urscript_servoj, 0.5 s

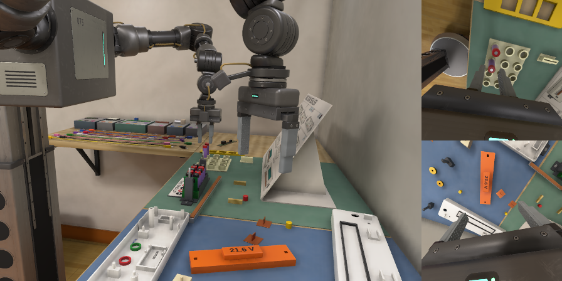R joints 115 33 -129 92 -65 20 116, 570 -320 193, 0 -1 -100, -50 86 -1, 110. L joints 101 35 -121 121 -64 -4 74, 437 253 85, 0 0 -100, 99 -14 0, 30. Torso joints 765. Camera 494 -833 337, -3 97 -23, 100 4 3
servoj([2.0158, 0.5716, -2.2437, 1.6001, -1.1430, 0.3533, 2.0209]) # right
rq_move(0) # right
servoj([1.7588, 0.6158, -2.1103, 2.1069, -1.1240, -0.0757, 1.2880]) # left
rq_move(187) # left
set_torso([0.765])

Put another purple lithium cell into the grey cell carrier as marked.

servoj([1.7028, 0.6066, -2.1208, 2.0804, -1.1019, -0.1334, 1.2701]) # left
rq_move(228) # left
